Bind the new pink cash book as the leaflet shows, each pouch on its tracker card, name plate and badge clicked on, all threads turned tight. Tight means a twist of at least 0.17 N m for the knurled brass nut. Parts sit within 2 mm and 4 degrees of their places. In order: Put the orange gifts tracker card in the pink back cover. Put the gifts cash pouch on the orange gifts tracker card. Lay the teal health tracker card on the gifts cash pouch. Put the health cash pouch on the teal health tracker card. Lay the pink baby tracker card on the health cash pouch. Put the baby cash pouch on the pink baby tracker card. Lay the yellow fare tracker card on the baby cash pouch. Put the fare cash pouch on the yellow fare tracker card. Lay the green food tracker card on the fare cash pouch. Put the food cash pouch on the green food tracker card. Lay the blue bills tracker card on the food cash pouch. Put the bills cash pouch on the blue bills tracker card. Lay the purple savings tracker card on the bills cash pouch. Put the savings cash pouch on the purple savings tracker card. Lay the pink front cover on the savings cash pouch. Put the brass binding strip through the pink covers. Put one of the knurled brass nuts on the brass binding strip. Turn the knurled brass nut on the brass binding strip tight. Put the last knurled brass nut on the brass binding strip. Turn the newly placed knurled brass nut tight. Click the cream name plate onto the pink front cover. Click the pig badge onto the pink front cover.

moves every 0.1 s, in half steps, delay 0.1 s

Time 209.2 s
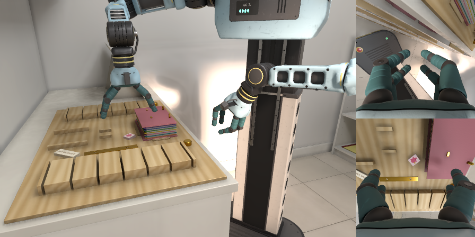C520 R456561424501600501595499530112t519425626i519575626m481575626r481425626e448483497 L539585442463585538441447561019t519518631i519482631m481482631r481518631e615522371

R468506449 L648600482519468456500
R484506475 L649598486516470457500
L647594492515474461500
L635586494512478464500
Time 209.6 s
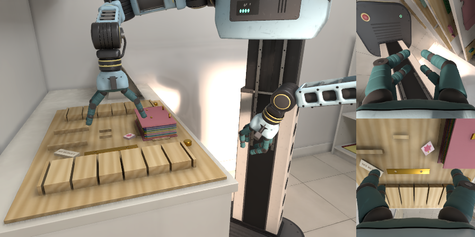C520 R452562418501600500595499530112t519425626i519575626m481575626r481425626e448484491 L561600440475587542422457545019t519518631i519482631m481482631r481518631e627522372

L619574496510482469500
L589554496507486477500e526492504
L561538498505490482500
L533520498
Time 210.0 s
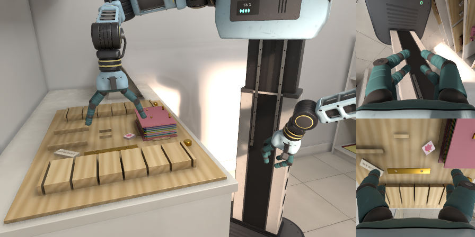C520 R452562417500600500595500530112t519425626i519575625m481575626r481425626e448484490 L581612439486588545411469533019t519518631i519482631m481482631r481518631e636520374

hold
hold
L502500501
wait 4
L499500502
hold
hold
